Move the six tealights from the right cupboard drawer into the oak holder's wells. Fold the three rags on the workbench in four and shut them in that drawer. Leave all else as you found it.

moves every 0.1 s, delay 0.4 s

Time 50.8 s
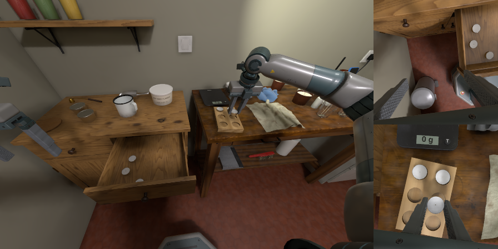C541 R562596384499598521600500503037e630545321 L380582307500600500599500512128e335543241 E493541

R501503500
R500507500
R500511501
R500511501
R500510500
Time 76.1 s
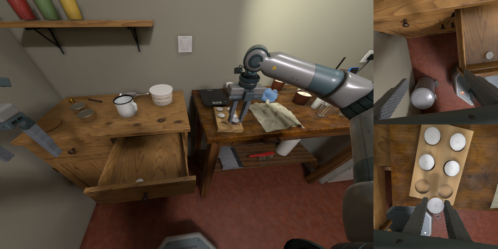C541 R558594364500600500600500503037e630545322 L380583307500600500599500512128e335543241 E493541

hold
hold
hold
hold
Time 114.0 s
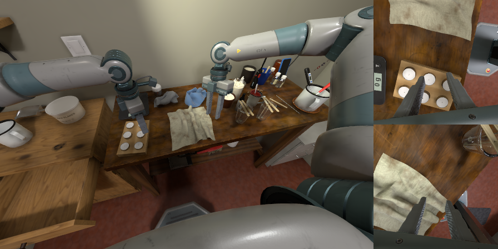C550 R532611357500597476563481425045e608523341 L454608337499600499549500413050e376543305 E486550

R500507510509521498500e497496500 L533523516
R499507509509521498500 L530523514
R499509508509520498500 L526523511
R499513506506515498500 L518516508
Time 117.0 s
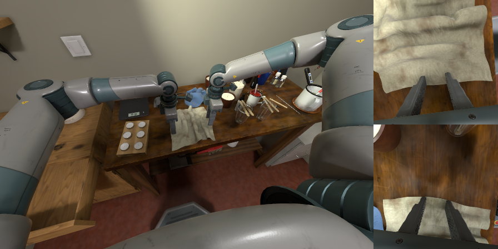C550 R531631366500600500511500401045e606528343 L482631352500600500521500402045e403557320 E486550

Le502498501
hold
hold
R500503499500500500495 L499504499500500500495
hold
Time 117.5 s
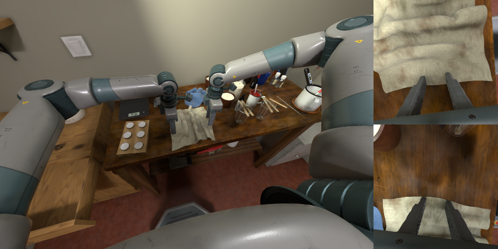C550 R531631366500600500511500401043e605528344 L482631352500600500521500402039e403557321 E486550

hold
hold
R500503499500500500494 L499504499500500500494
hold
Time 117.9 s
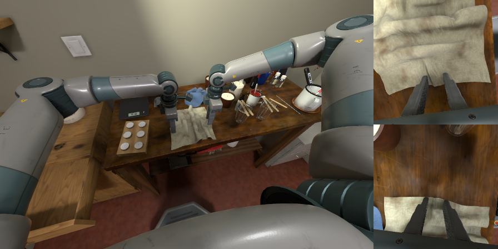C550 R531631366500600500511500401034e605528344 L482631352500600500521500402034e403556321 E486550

hold
hold
R500503499500500500495 L499504499500500500494
hold
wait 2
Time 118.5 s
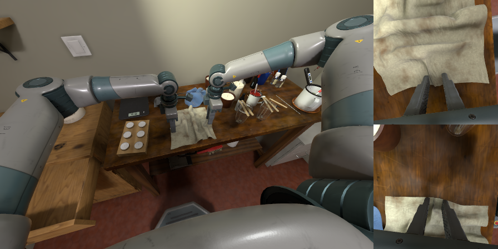C550 R531631366500600500511500401028e605528344 L482631352499600500521500402029e404556321 E486550

R500503500500500500495 L499504499500500500495
hold
hold
hold
R500503499500500500494 L499504499500500500494
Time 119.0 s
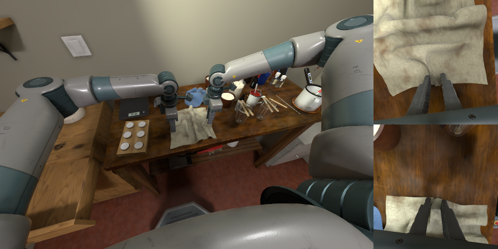C550 R531631366500600500511500401024e605528344 L482631352499600500521500402023e404555321 E486550

hold
hold
hold
R500503499500500500493 L499504499500500499494
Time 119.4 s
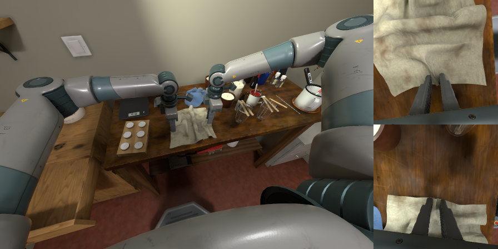C550 R531631366500600500511500401013e605528344 L482631352499600500521500402013e404555321 E486550

R500503499500500500493 L499504499500500499494
hold
hold
hold
hold
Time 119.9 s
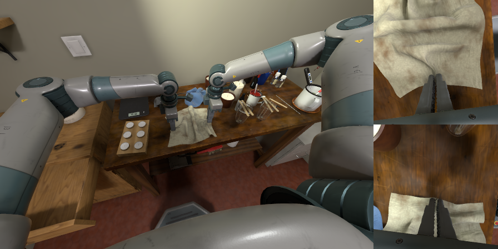C550 R531631366500600500511500401006e605528344 L482631352500600500521500402005e404555321 E486550

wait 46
R501493498e499494499 L498493499
R502482498 L498482499
R502472497500500500490 L497472499500500500495
R502467495 L498466497
R503465494500498500500 L498466495500499500500
R503466494500495500500 L498466494
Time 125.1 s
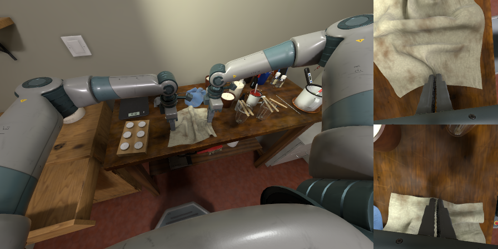C550 R532630366500600500511500401004e605528344 L482630352500600500521500402004e403555321 E486550

R504467494500493500500 L498467493500498500500
R504468493500492500500e506485491 L499468492500498500500
R504468491500492499500 L500468491500497500500
R504468490500492499500 L500469489
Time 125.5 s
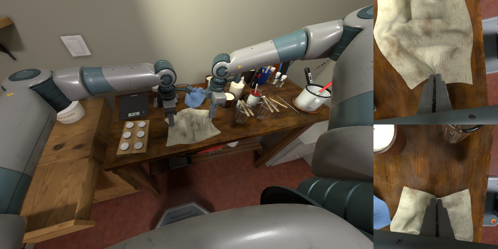C550 R533619365500600500512500401003e608523341 L481619351500600500521500402003e402550320 E486550

R505470486 L501469486500498500500
R505471483500497500500 L503471483
R506472480 L505472480
R506474480 L505475479
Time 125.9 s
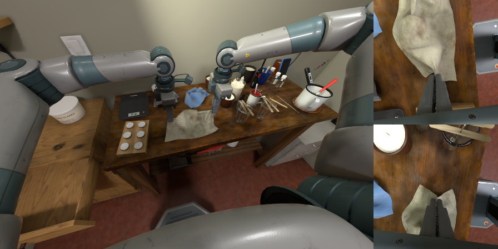C550 R534609362500600501521500402003e611517337 L481609349500600500524500403003e401543320 E486550

R505482485 L503482484
hold
hold
hold
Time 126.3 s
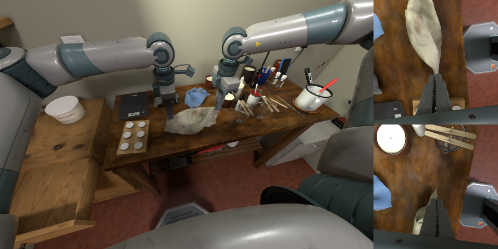C550 R536599357500600501525501403003e615513333 L482599344500600501525501403003e401537319 E486550

hold
R499499498
hold
R499499497
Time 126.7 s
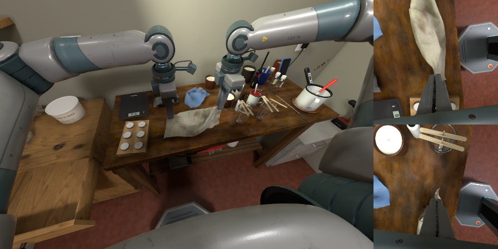C550 R537596355500600501525501403003e617512331 L483596341500600500525500403003e401535319 E486550

hold
hold
hold
hold
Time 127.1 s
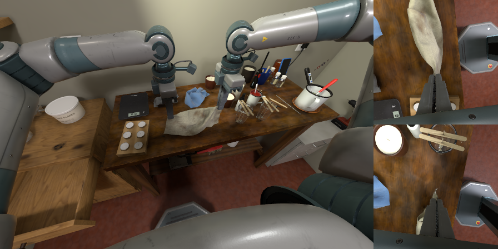C550 R537596355500600501525500403003e617512331 L483596341500600500525500403003e401535319 E486550

hold
hold
hold
hold
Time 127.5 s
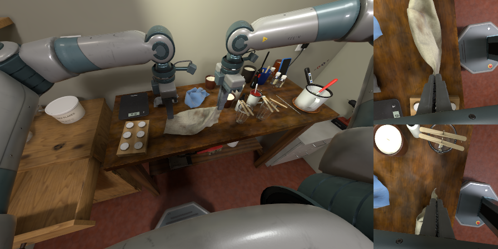C550 R537596354500600501525500403003e617512331 L483596341500600500525500403003e401535319 E486550

hold
hold
hold
hold
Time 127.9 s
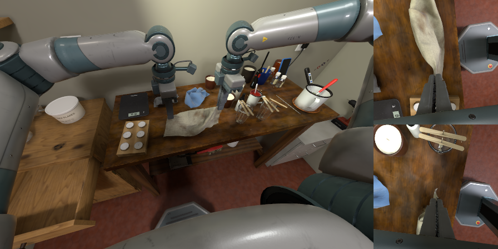C550 R537596354500600501525500403003e617512331 L483596341500600500525500403003e401535319 E486550

hold
hold
hold
hold
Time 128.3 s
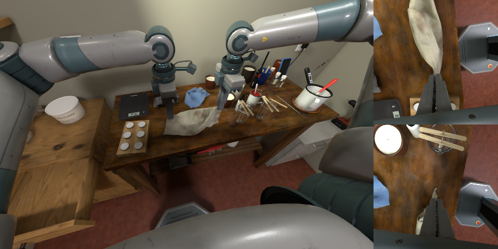C550 R537596354500600501525500403003e617512331 L483596341500600500525500403003e401535319 E486550

hold
hold
hold
hold
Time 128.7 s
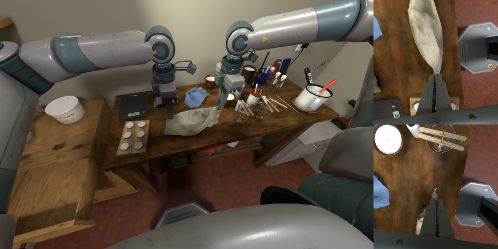C550 R537596354500600501525500403003e617512331 L483596341500600500525500403003e401535319 E486550

hold
hold
hold
hold
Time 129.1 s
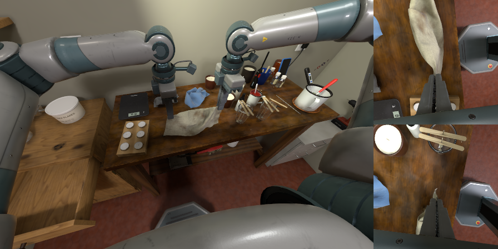C550 R537596354500600501525500403003e617512331 L483596341500600500525500403003e401535319 E486550

hold
hold
hold
hold
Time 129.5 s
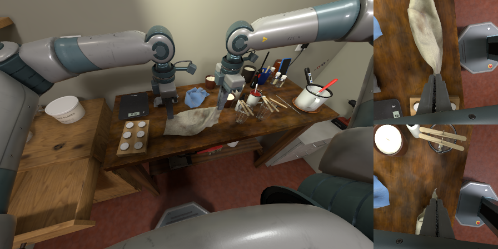C550 R537596354500600501525500403003e617512331 L483596341500600500525500403003e401535319 E486550

hold
R501499499 L498499498
R502499500 L496499498
R503499500 L495499498
R503499500e501499499 L495499498
hold
R501499499
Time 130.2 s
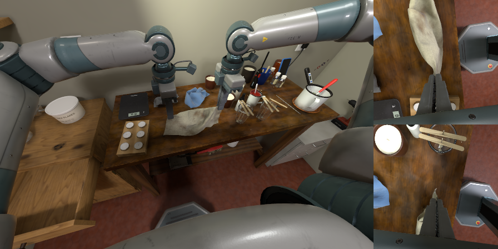C550 R537596355500600500525500403003e617512331 L483596341500600500525500403003e401535319 E486550

L499499498
hold
hold
hold
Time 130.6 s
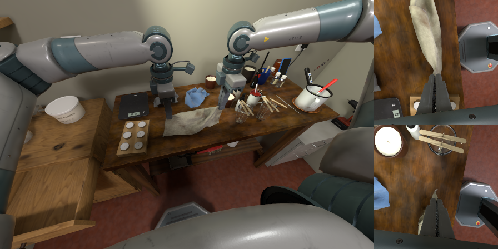C550 R538596355500600500525500403003e618512330 L482596341500600500525500403003e400535318 E486550

hold
hold
hold
hold
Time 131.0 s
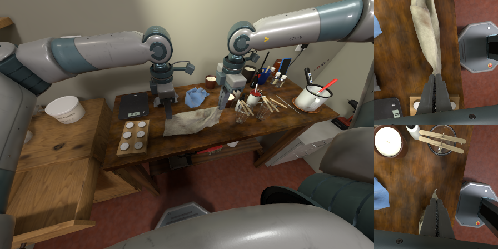C550 R539596355500600500525500403003e618512330 L482596341500600500525500403003e400535318 E486550

hold
R501498499 L498499498
R502498499 L496499498
R503499500 L495499498
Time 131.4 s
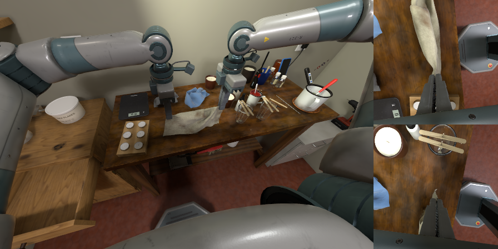C550 R539596355500600501525500403003e618512330 L482596341500600500525500403003e400535318 E486550

R503499500 L495500498
hold
R501499499 L498500498
L499499498
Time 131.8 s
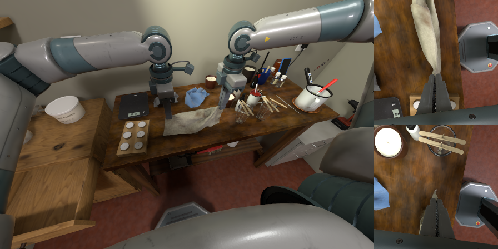C550 R539596355500600500525500403003e618512330 L481596340500600500525500403003e400535318 E486550

hold
hold
hold
hold
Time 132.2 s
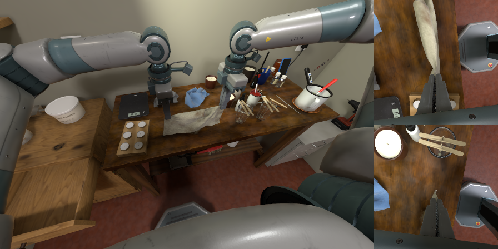C550 R540596355500600500525500403003e619512329 L480596340500600500525500403003e399535318 E486550

hold
hold
hold
hold
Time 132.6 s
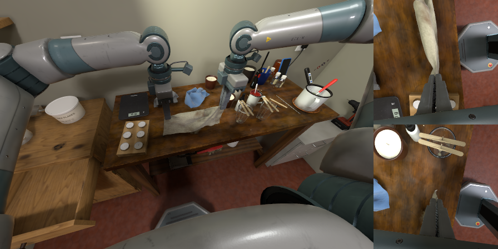C550 R540596355500600501525500403003e619512329 L480596340500600500525500403003e399535318 E486550

R501499499 L498499498
R502499499 L496499498
R504499500 L495499497
R504498500 L494499497
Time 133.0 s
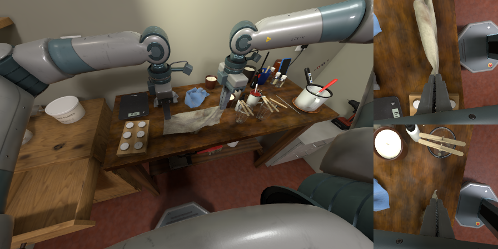C550 R540596355500600501525500403003e619512329 L480596340500600500525500403003e399535318 E486550

R504498500 L494499497
R504499500 L494499498
hold
hold
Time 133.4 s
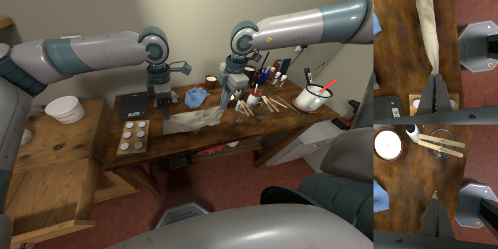C550 R541596356500600500525500403003e620513329 L479596340500600500525500403003e398535317 E486550

hold
hold
hold
hold
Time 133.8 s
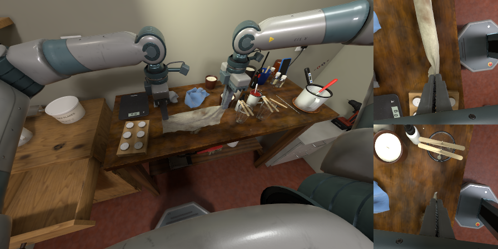C550 R542596356500600501525500403003e621513328 L478596340500600500525500403003e396535317 E486550

hold
hold
hold
hold
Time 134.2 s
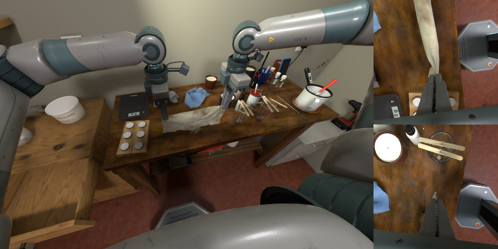C550 R542596356500600501525500403003e621513328 L478596340500600500525500403003e396535317 E486550

hold
hold
hold
R499505501 L498506501
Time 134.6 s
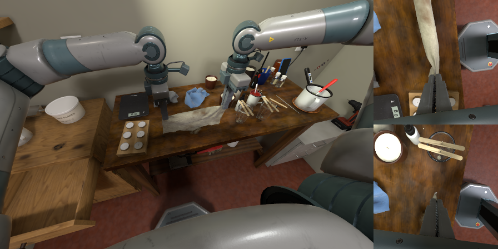C550 R542596356500600500525500403003e621513328 L478596340500600500525500403003e396535317 E486550

R499511504 L497512504
R498517508 L496518507
R497519511 L495519510e500509501
R496518515 L494518514e500510501
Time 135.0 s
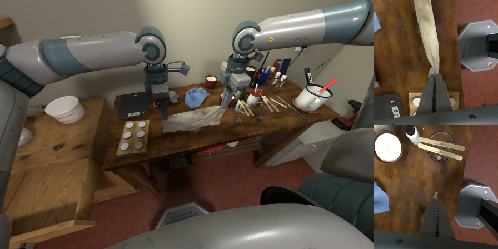C550 R542596356500600501525500403003e621513328 L478596340500600500525500403003e396535317 E486550

R495517519 L493517518
R494516522e486506513 L493517522
R493517525e484506514 L493517524
R493518526 L492518525
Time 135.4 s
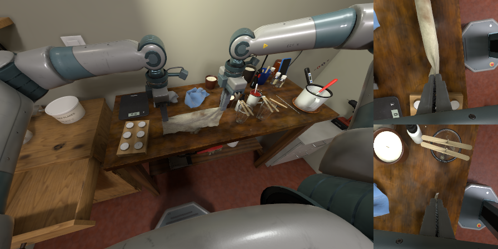C550 R542602359500600500525500403003e620516330 L477602342500600500525500403003e396538317 E486550

R493520526 L492520526
R493521525 L492521526
R493521525 L492522526
R492521526 L492522525
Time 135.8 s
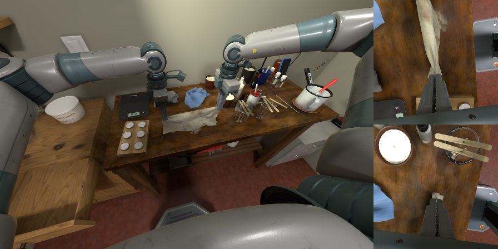C550 R540608367500600500525500403003e616518334 L475608350500600500525500403003e396542317 E486550

R492521526 L492522525
R492521525 L493521525
R493520523e481511513 L493521524
R494518521 L494519521
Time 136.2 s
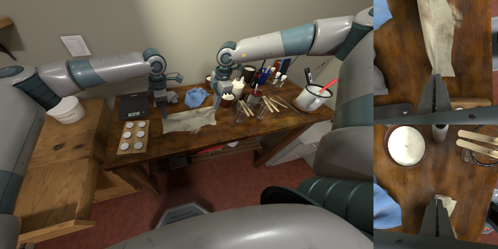C550 R538615376500600500525500403003e611522338 L472615359500600500525500403003e397547318 E486550

R495516518 L494516518
R495514515 L495514515
R496512513 L496512513
R497508508 L497508508
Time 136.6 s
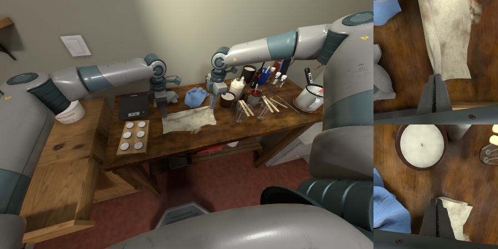C550 R536623385500600500525500403003e605526343 L470623368500600499525500403003e400552319 E486550

hold
R499500500
L499499499
hold
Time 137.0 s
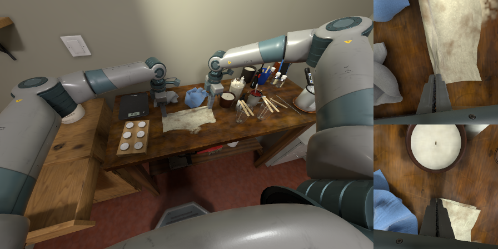C550 R534628390500600500525500403003e601529346 L469628374500600500525500403003e402555320 E486550

L499499499
hold
hold
R500498499
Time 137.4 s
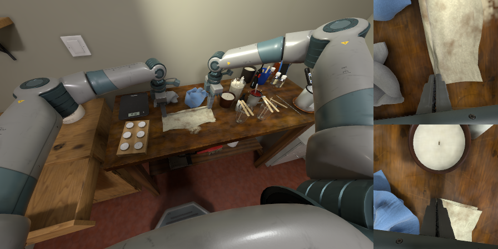C550 R534629391500600501525501403003e600530346 L468628374500600500525500403003e402556320 E486550

hold
hold
R499499499500500500524 L499499499500500500523
hold
R499499499
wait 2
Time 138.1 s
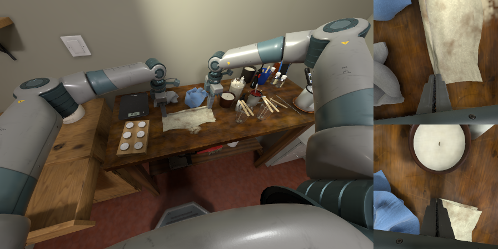C550 R534628391500600500525500403003e600530346 L468629374500600500525500403003e402556320 E486550

hold
R499490499 L499490499
R499482500 L499482500e503487502
R500474502 L500476501e505485503
R502472502500499500500 L502477501500499500503
R505471504500493500500 L506481499500492500500
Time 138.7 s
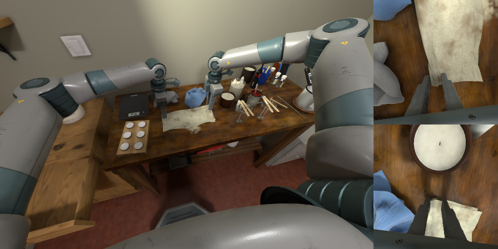C550 R534629391500600500525500403027e600530346 L468629374500600500525500403026e402556320 E486550

R509471505500485500500 L509486499500484500503
R512470507500480500500 L512490498500478500500
R515469507500478499500 L514493497500476500500
R516469507500478499500e505490495 L515494496500476500500
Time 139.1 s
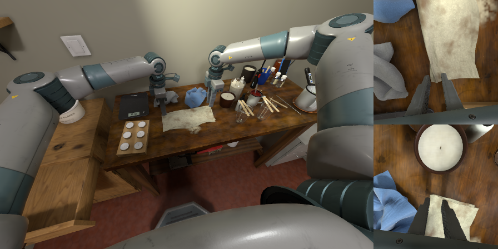C550 R534622392500600500525500403027e601527345 L468622375500600500525500403027e403551320 E486550

R515469507500478499500 L516495496500476500504
R515470507500478500500 L516495497500476500500
R513472507500477500504 L516496497500476500503
R510477508500478500500e501500499 L516495497500476500500e514497504
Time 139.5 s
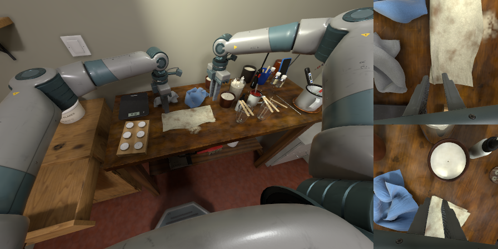C550 R538612394500600500543500410027e604524343 L472619375500600500545500411030e406549321 E486550

R507482508500478500505e497498501 L516495496501476500500e513496504
R504487507500478499500 L515495496501476500500e512497503
R501488508500478499505e494497502 L515495496501476500504e514498504
R500489508500478499500e492501504 L515495497500476500500e515499504
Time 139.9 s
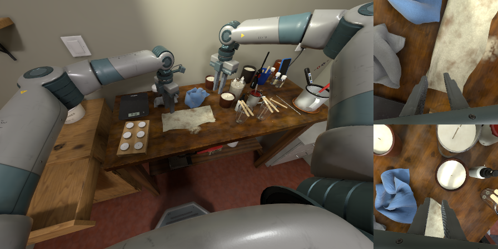C550 R543603397500600500565500424031e607521341 L478618374499600500568500427037e410549323 E486550

R501490508500478500505e492504505 L515495497500476499500e515499505
R501491508500478500500e493503504 L516495497500476499500
R501491508501479500505 L516494497500476500504
R501490507501479500500 L516494496500476500500
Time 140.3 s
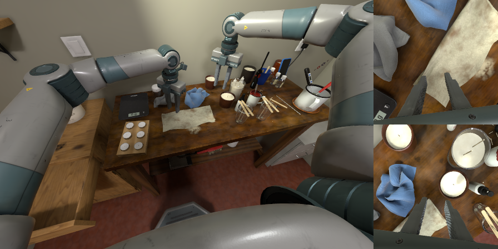C550 R545598400500600500583500444041e606521341 L483616373499600500586501449041e414548324 E486550

R501490507500479500505 L516494496500476500503
R501490508500478499500 L516495496500476500500
R500490508500478499504 L515495497500475500500
R500490508501478499500 L515496496501476500500
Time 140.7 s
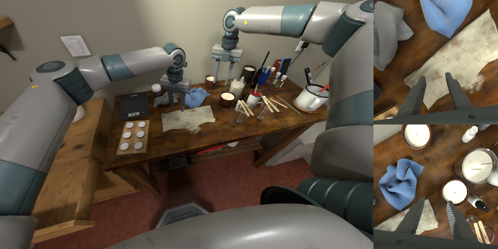C550 R546595404500600500594500467051e605520341 L489615373500600500597500475045e418547325 E486550

R500491507500480500500 L515495496501477500500
R500493505500485500500 L510496497501484500500
L505497498500491500503
hold
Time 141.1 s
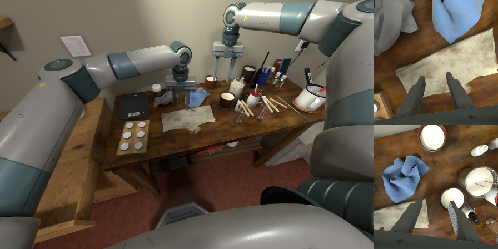C550 R546592406500600500599500488060e603521342 L493613372499600500600501500048e423546326 E486550

hold
hold
hold
hold
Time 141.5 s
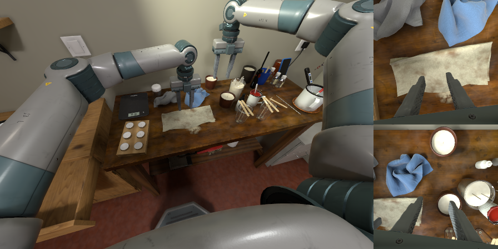C550 R546590409500600500599500511060e601521343 L498612371499600500597501524049e426545326 E486550

L504515499500502499500e505508501
L507530499500503499500
L510541499500505499500
L509539500501505499500
L507532500
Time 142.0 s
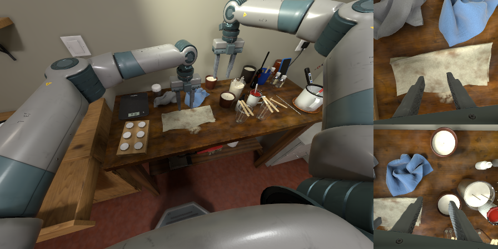C550 R546590409500600500599500511060e601521343 L498612371499600500597501525051e426545326 E486550

L504523499
L502515499
L500510499
hold
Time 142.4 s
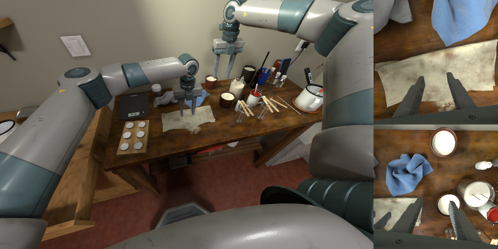C550 R546590409500600500599500511060e601521343 L501625372500600500598500520051e428552326 E486550

hold
L499502499500500500497
hold
hold
